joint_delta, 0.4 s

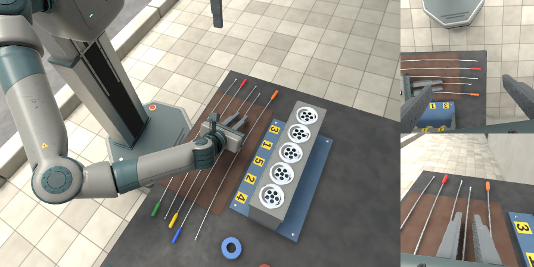R joints 50 44 -76 90 123 -34 105, 610 -82 29, 15 87 -47, 99 -17 0, 20. L joints 101 25 -83 110 103 -97 87, 520 59 334, 0 0 -100, 0 100 0, 128. Torso joints 748. Camera 759 -569 755, -30 45 -84, 91 38 -12

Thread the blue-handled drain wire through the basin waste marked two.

R495497503493502498492500 L500500500499500500499500
